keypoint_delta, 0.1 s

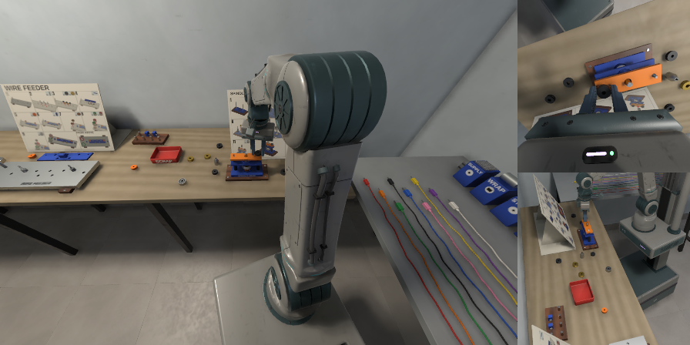R -2 435 516, 0 100 0, -99 0 17, 26. Camera 556, 0 73 68, 100 0 0

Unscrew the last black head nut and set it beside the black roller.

R501499500504500487496500514
